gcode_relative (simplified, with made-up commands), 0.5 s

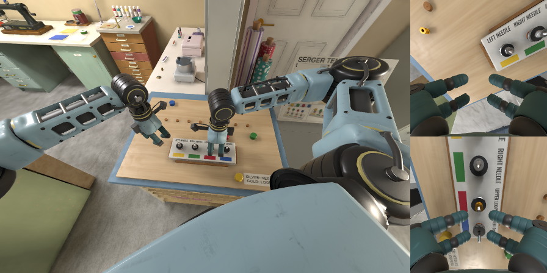R 346 -194 82, 0 0 -100, 85 -53 0, 28, tips 19 -22 109, 19 22 109, -19 20 108, -19 -21 108. L 460 7 118, 0 0 -100, -88 -47 0, 28, tips 19 22 109, 19 -22 109, -19 -22 109, -19 22 109. Base. Head -27 56. Camera 118 -33 562, 50 -25 -83, -45 -89 0

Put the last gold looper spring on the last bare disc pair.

T1 G91 G1 X0.0 Y0.7 Z22.8 A0.0 B0.0 C0.0 S28.0
T2 G91 G1 X0.0 Y0.0 Z0.0 A0.0 B0.0 C0.0 S28.0
